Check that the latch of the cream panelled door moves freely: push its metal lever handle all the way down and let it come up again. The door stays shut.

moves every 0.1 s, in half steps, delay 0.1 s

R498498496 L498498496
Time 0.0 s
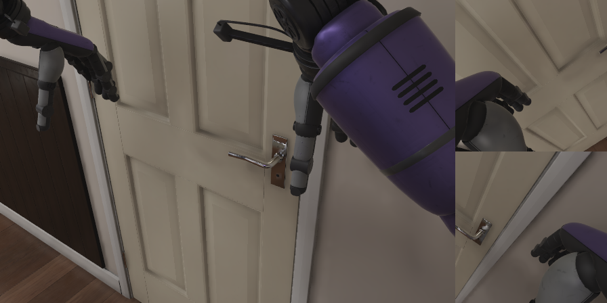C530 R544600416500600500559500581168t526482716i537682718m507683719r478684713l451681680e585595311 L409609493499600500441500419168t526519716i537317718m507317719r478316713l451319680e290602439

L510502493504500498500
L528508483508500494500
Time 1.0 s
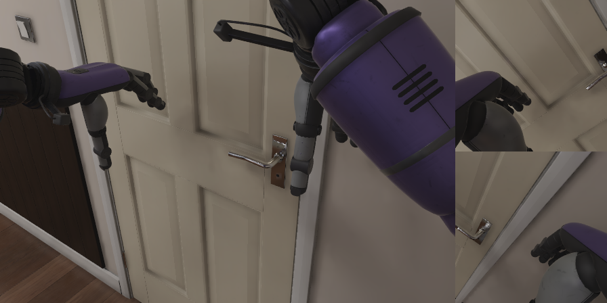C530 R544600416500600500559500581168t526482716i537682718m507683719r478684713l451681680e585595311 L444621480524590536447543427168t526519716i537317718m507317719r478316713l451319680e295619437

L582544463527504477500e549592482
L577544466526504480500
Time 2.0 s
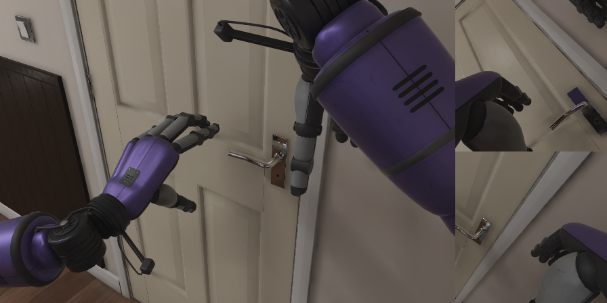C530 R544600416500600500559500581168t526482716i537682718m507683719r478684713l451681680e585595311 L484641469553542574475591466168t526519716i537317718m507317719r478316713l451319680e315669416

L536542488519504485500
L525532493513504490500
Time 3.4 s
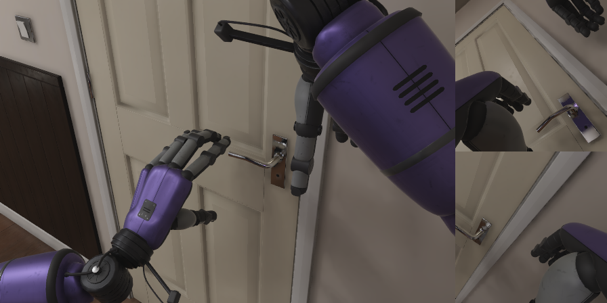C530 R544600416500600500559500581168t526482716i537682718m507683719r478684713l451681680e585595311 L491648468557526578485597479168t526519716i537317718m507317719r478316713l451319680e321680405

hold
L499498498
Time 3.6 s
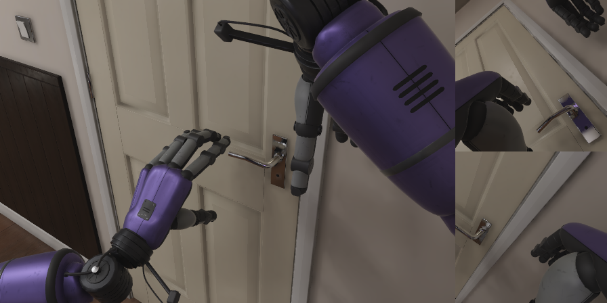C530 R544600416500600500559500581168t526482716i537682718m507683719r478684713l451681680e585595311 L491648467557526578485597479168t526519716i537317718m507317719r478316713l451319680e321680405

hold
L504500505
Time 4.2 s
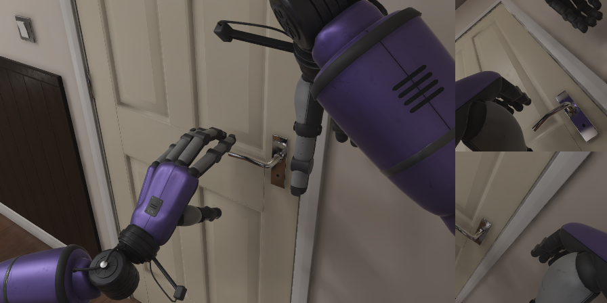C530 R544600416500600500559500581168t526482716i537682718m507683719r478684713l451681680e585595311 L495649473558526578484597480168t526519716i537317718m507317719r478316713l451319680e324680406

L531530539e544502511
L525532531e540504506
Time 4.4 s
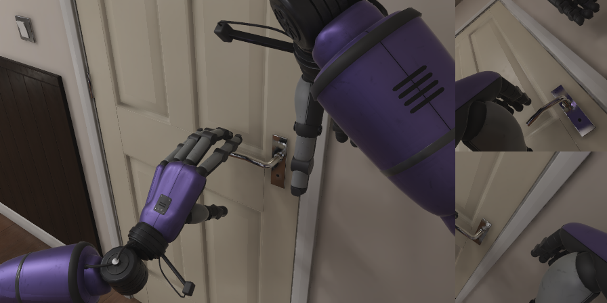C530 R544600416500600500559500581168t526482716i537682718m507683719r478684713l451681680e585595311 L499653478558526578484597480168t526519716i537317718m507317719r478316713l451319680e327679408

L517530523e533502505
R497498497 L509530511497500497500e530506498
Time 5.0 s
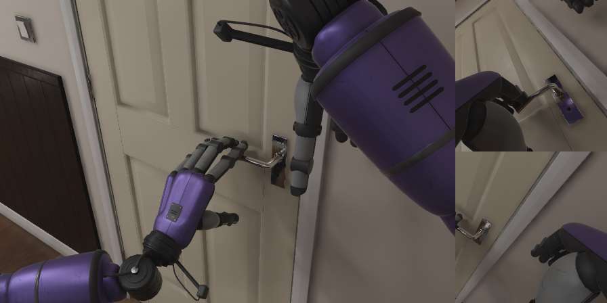C530 R544600416500600500559500581168t526482716i537682718m507683719r478684713l451681680e585595311 L504662481560525576493596474168t526519716i537313717m507317719r478316713l451319680e334682406

L523534488479498477500
L526534484479500477500i499508503
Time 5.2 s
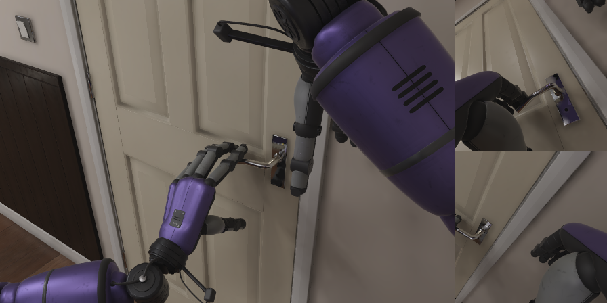C530 R544600416500600500559500581168t526482716i537682718m507683719r478684713l451681680e585595311 L506664480562524574500595469168t526519716i537312716m507317719r478316713l451319680e338686402

L528532483479500479500i499509503e560522473
L529530482479498479500i499511504e560520473
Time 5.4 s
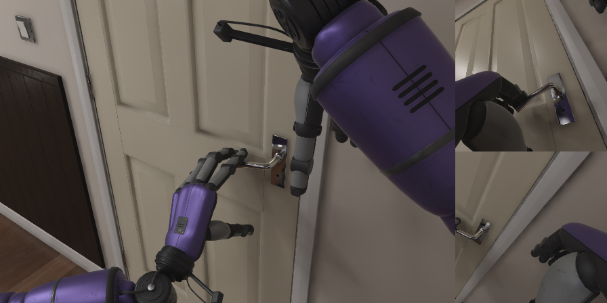C530 R544600416500600500559500581168t526482716i537682718m507683719r478684713l451681680e585595311 L509667478565523572510592462168t526518716i537312716m507317719r478316713l451319680e343689398

L529528481478500481500i500513504
L529526481479500483500i500513505
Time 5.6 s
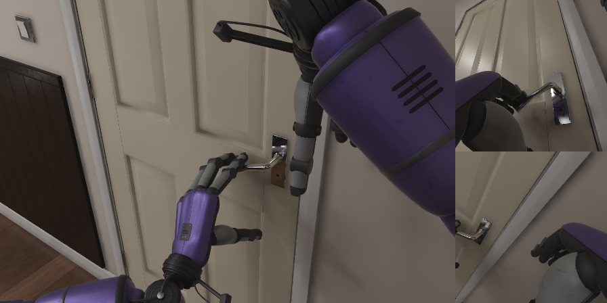C530 R544600416500600500559500581168t526482716i537682718m507683719r478684713l451681680e585595311 L512669477567521571519588456168t526519716i537312716m507317719r478316713l451319680e348691395

L529524481479500483500i500514505
L527522481483500486500i499514505
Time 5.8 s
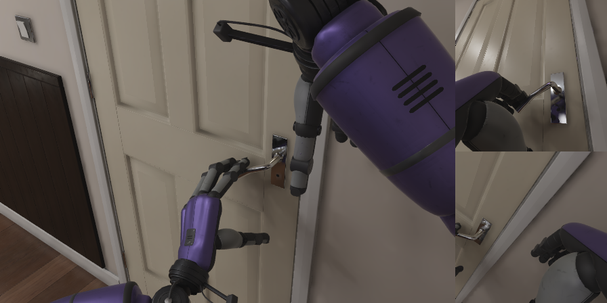C530 R544600416500600500559500581168t526482716i537682718m507683719r478684713l451681680e585595311 L515671474569519570529581449168t526519716i537314717m507317719r478316713l451319680e353693391

L523518483486502489500
L520516487488502492500
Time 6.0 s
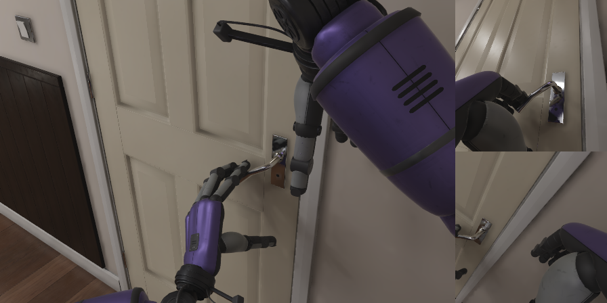C530 R544600416500600500559500581168t526482716i537682718m507683719r478684713l451681680e585595311 L517672473570517569535576446168t526519716i537312716m507317719r478316713l451319680e357695388

L522522486488502497500i499518506
L520522487i499520506
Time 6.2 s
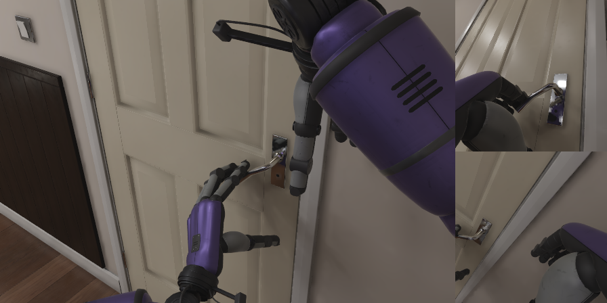C530 R544600416500600500559500581168t526482716i537682718m507683719r478684713l451681680e585595311 L518671472571517569538573443168t526519716i538311716m507317719r478316713l451319680e359696386

L517522488495504504500i498522507
L512520492i499525508
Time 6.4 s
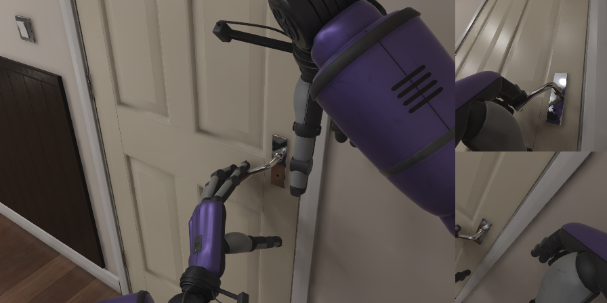C530 R544600416500600500559500581168t526482716i537682718m507683719r478684713l451681680e585595311 L519672471571517569539572442168t526519716i537309715m507317719r478316713l451319680e361696385

Li498527508
Li498529509
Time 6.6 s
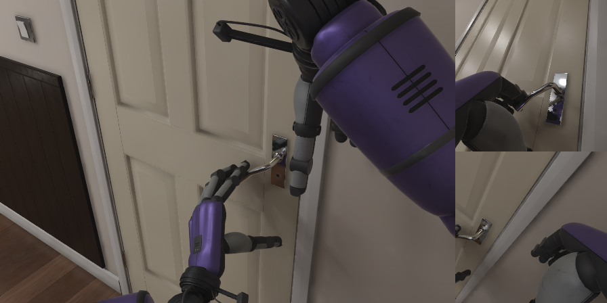C530 R544600416500600500559500581168t526482716i537682718m507683719r478684713l451681680e585595311 L519671471571517569539572442168t526519716i538309715m507317719r478316713l451319680e361696385

L509522496500504509500i498530509
L503520501506504517500i498529508
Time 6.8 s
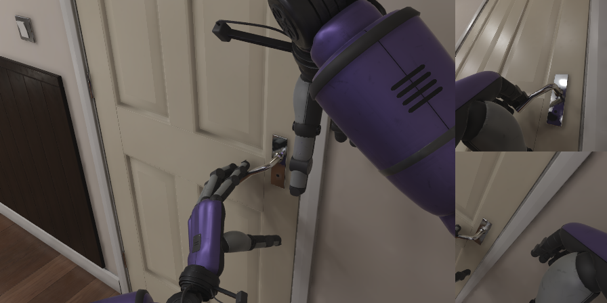C530 R544600416500600500559500581168t526482716i537682718m507683719r478684713l451681680e585595311 L518671472571517569539572442168t526519716i537312716m507317719r478316713l451319680e361696385

L494514507510504522500i498529508
L489512509511504526500i499528507
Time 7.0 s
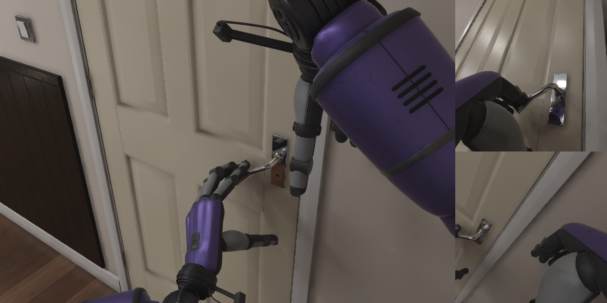C530 R544600416500600500559500581168t526482716i537682718m507683719r478684713l451681680e585595311 L517671472570518569536575444168t526519716i537315717m507317719r478316713l451319680e359696386

L488508512514504527500e471480539
L485502515514502527500i500519504e472476541
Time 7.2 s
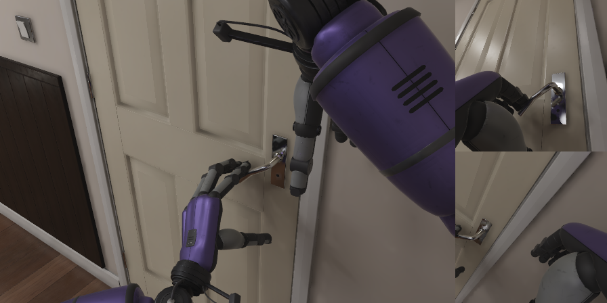C530 R544600416500600500559500581168t526482716i537682718m507683719r478684713l451681680e585595311 L514671474568520570528582449168t526519716i536325720m507317719r478316713l451319680e355694389

L483496516513502525500i500514503
L481490515513502525500i500507502
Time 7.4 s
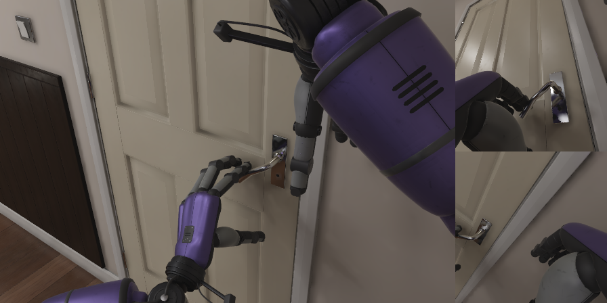C530 R544600416500600500559500581168t526482716i537682718m507683719r478684713l451681680e585595311 L512670476566522572520587455168t526519716i536332722m507317719r478316713l451319680e350692393

L480486513516502526500i500505501
L480484513515502524500i501502500
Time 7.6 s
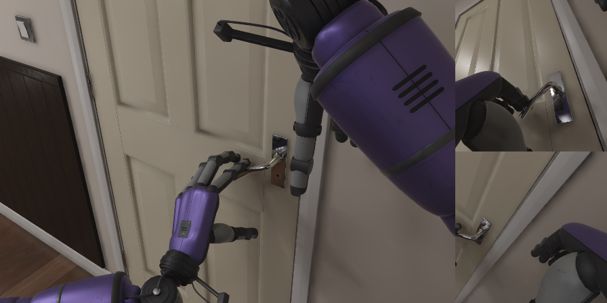C530 R544600416500600500559500581168t526482716i537682718m507683719r478684713l451681680e585595311 L510668478564524573512591460168t526519716i536330722m507317719r478316713l451319680e346690396

L482484513515502524500i501500500
L483480510515502524500i501500500
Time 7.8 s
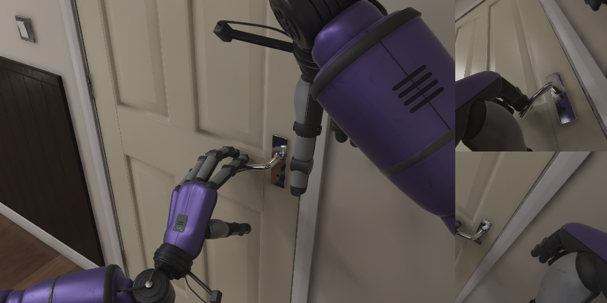C530 R544600416500600500559500581168t526482716i537682718m507683719r478684713l451681680e585595311 L507666480563525574504594465168t526519716i536329721m507317719r478316713l451319680e342688399

L484478507515500524500i501501500
L484478507516500521500i501500500e482472534
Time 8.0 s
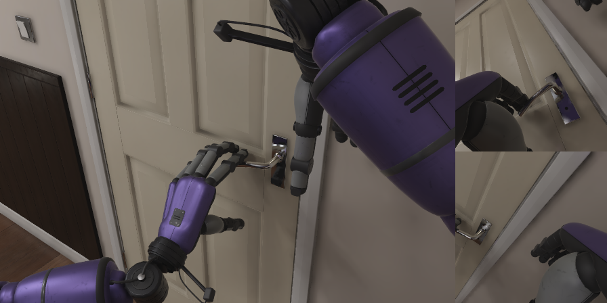C530 R544600416500600500559500581168t526482716i537682718m507683719r478684713l451681680e585595311 L505663481561525575496596471168t526519716i536325720m507317719r478316713l451319680e338685402

L487482506513502520500i501502501e484474533
L490484502512502517500i501505502e490480526
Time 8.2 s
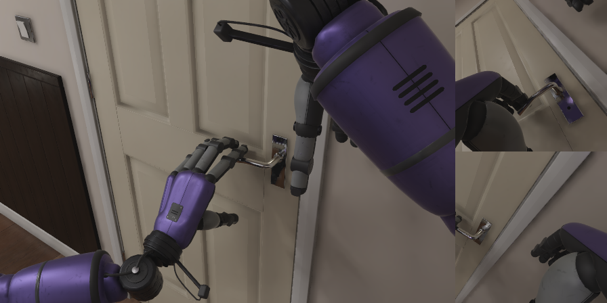C530 R544600416500600500559500581168t526482716i537682718m507683719r478684713l451681680e585595311 L503661482558526577489596476168t526519716i536322719m507317719r478316713l451319680e335683405

L492486501510500513500i501504501e498484521
L494490501509500509500
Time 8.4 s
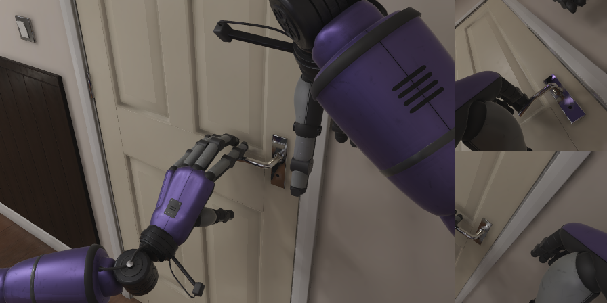C530 R544600416500600500559500581168t526482716i537682718m507683719r478684713l451681680e585595311 L502659483557526578484597480168t526519716i536323720m507317719r478316713l451319680e332681408

L497488497i501500499
L497482493i502496498
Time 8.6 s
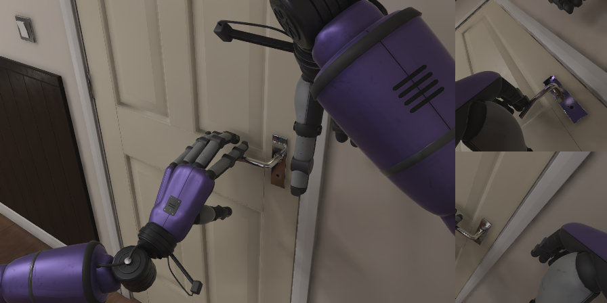C530 R544600416500600500559500581168t526482716i537682718m507683719r478684713l451681680e585595311 L502658483556526578481596482168t526519716i536327721m507317719r478316713l451319680e331679409

L492478482499500498500i502493498
L483478468497500497500i502490497
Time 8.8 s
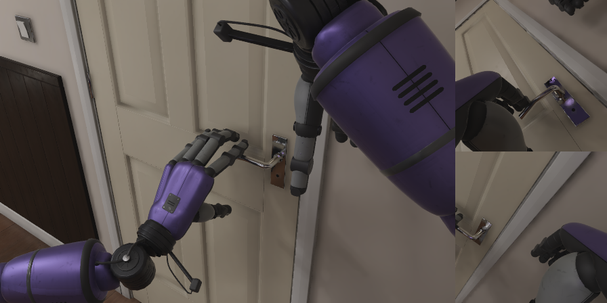C530 R544600416500600500559500581168t526482716i537682718m507683719r478684713l451681680e585595311 L502656483557526578481596482168t526519716i536328721m507317719r478316713l451319680e330679410

L467482451498500495500i500489497
L454486437e472508482
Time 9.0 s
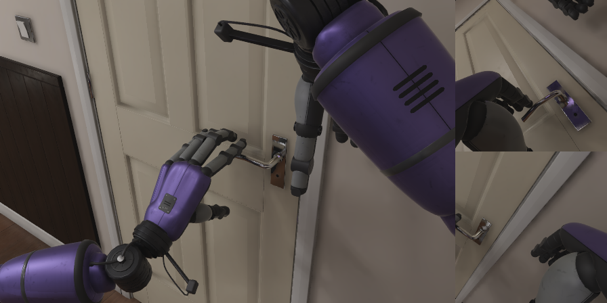C530 R544600416500600500559500581168t526482716i537682718m507683719r478684713l451681680e585595311 L499653478557527578482596480168t526519716i538324720m507317719r478316713l451319680e329679409

L444502424501500497500e462508478
L440514420e457510469
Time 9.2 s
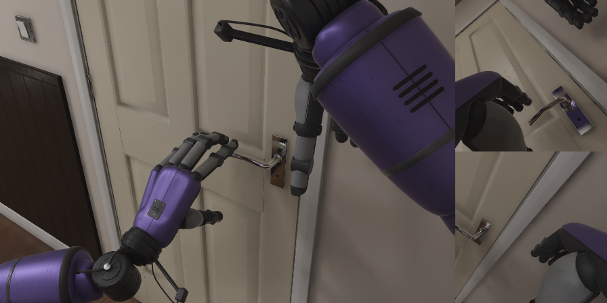C530 R544600416500600500559500581168t526482716i537682718m507683719r478684713l451681680e585595311 L496653473558527577483596479168t526519716i538319719m507317719r478316713l451319680e324680406

L443534422e459512463
L449546431e467512465
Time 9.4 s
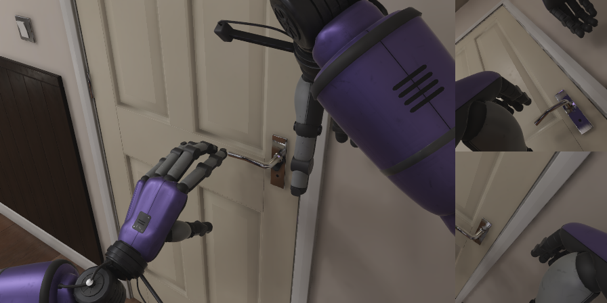C530 R544600416500600500559500581168t526482716i537682718m507683719r478684713l451681680e585595311 L487655462558526577484597479168t526519716i537317718m507317719r478316713l451319680e317681403

L461550447500498500500e478512470
L476544465
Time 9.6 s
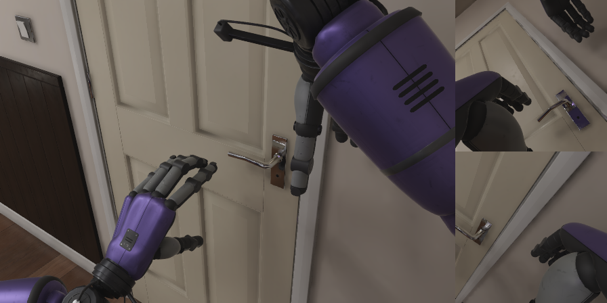C530 R544600416500600500559500581168t526482716i537682718m507683719r478684713l451681680e585595311 L482660455558526577484597480168t526519716i537317718m507317719r478316713l451319680e312682398

L488528483
hold
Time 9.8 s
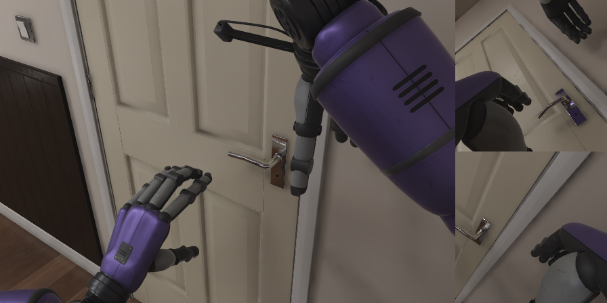C530 R544600416500600500559500581168t526482716i537682718m507683719r478684713l451681680e585595311 L480664452558525578485597480168t526519716i537317718m507317719r478316713l451319680e309682395

L499500498
hold
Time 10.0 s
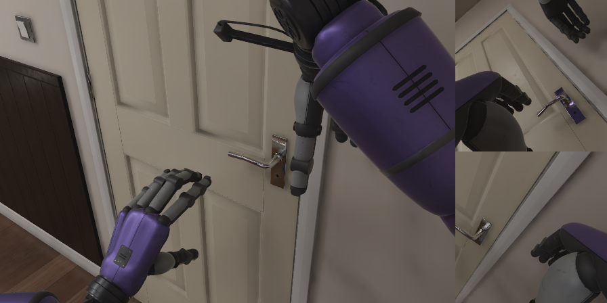C530 R544600416500600500559500581168t526482716i537682718m507683719r478684713l451681680e585595311 L480665452558525578485597480168t526519716i537317718m507317719r478316713l451319680e309683395

hold
hold
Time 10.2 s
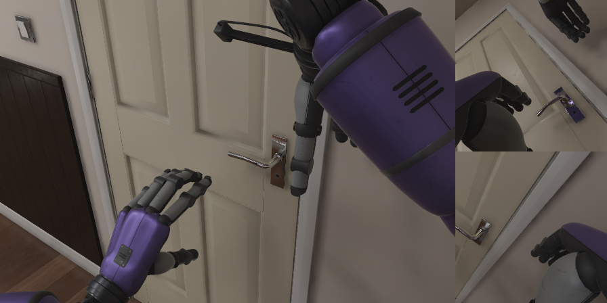C530 R544600416500600500559500581168t526482716i537682718m507683719r478684713l451681680e585595311 L480665452557526578484597479168t526519716i537317718m507317719r478316713l451319680e309683395

hold
hold
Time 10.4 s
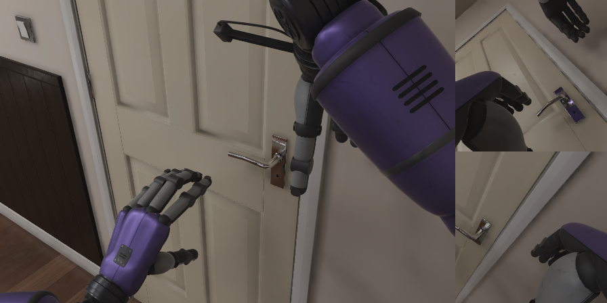C530 R544600416500600500559500581168t526482716i537682718m507683719r478684713l451681680e585595311 L480665452557526578484596479168t526519716i537317718m507317719r478316713l451319680e309683395

hold
hold
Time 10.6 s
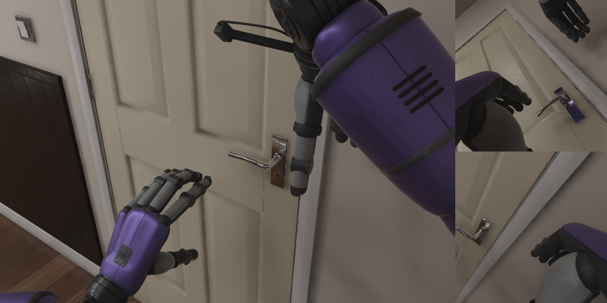C530 R544600416500600500559500581168t526482716i537682718m507683719r478684713l451681680e585595311 L480665452557526578484596479168t526519716i537317718m507317719r478316713l451319680e309683395

hold
hold
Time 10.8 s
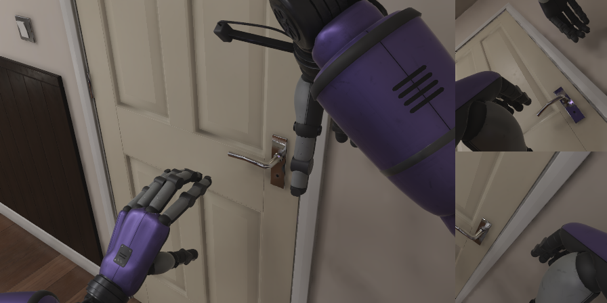C530 R544600416500600500559500581168t526482716i537682718m507683719r478684713l451681680e585595311 L480665452557526578484596479168t526519716i537317718m507317719r478316713l451319680e309683395

hold
hold
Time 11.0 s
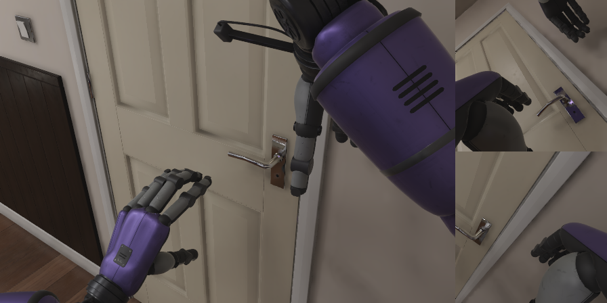C530 R544600416500600500559500581168t526482716i537682718m507683719r478684713l451681680e585595311 L480665452557526578484596479168t526519716i537317718m507317719r478316713l451319680e309683395

done
